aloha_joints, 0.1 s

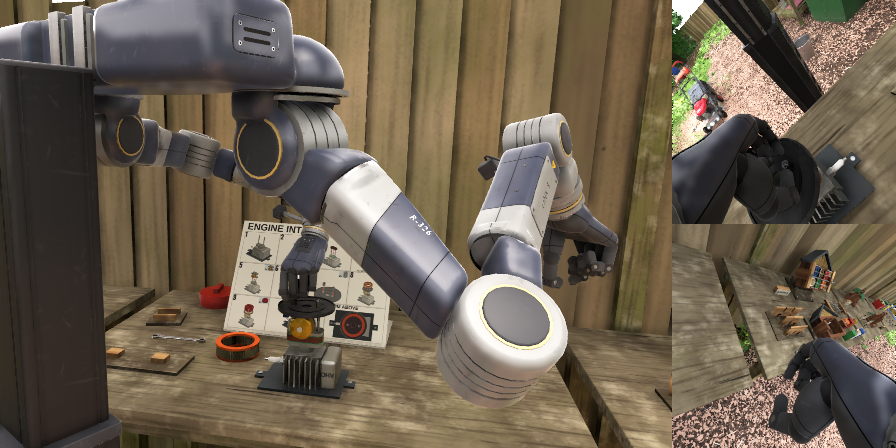R joints 87 61 -64 111 50 -89 25, 434 -430 310, 0 0 -100, 94 -34 0, 11, tips 17 29 107, 18 66 108, 6 44 74, -10 40 66, -21 39 59. L joints 21 80 -104 70 119 -90 -117, 407 81 172, 0 0 -100, 96 29 0, 10, tips 18 -29 106, 18 -65 108, 6 -43 74, -10 -40 65, -22 -40 58. Torso joints 746. Base. Camera -352 -630 533, 77 62 -18, 63 -77 3
[0.373, 1.405, -1.812, 1.227, 2.078, -1.569, -2.046, 0.10, 0.018, -0.029, 0.106, 0.018, -0.065, 0.108, 0.006, -0.043, 0.074, -0.010, -0.040, 0.065, -0.022, -0.040, 0.058, 1.514, 1.059, -1.112, 1.933, 0.871, -1.560, 0.441, 0.11, 0.017, 0.029, 0.107, 0.018, 0.066, 0.108, 0.006, 0.044, 0.074, -0.010, 0.040, 0.066, -0.021, 0.039, 0.059, 0.746, 0.000, 0.000, 0.000]

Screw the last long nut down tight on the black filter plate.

[0.542, 1.393, -1.814, 1.359, 2.107, -1.334, -1.707, 0.10, 0.017, -0.029, 0.106, 0.018, -0.065, 0.108, 0.006, -0.043, 0.074, -0.010, -0.040, 0.066, -0.021, -0.040, 0.059, 1.516, 1.059, -1.112, 1.933, 0.871, -1.559, 0.439, 0.11, 0.017, 0.028, 0.107, 0.018, 0.065, 0.108, 0.006, 0.044, 0.074, -0.010, 0.040, 0.066, -0.021, 0.039, 0.059, 0.747, 0.000, 0.000, 0.000]
